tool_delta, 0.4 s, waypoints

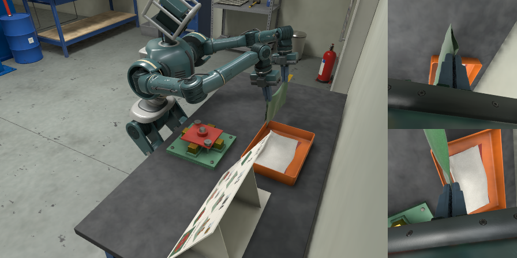R 311 612 1070, 27 96 -3, 79 -24 -57, 3. L 427 613 1249, 12 96 -24, 83 -23 -50, 3. Base. Camera 819, 0 58 81, 100 1 0

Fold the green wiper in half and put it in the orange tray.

R500500500500500500503 L500500500500500500503 B494447485
